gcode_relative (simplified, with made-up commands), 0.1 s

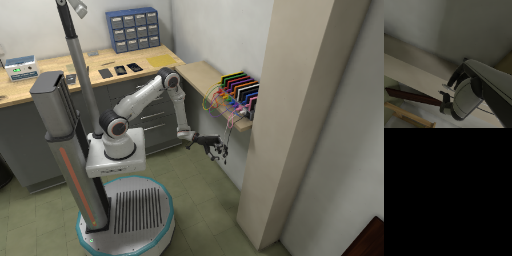R 639 4 624, 32 -91 -28, 94 33 1, 11, tips 25 44 155, 25 90 157, 9 62 105, -14 57 94, -30 56 85. Base. Camera 271 -1059 1728, 13 78 -61, 98 -18 -1

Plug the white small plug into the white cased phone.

G91 G1 X0.3 Y-0.8 Z0.0 A0.0 B0.0 C0.0 S10.5
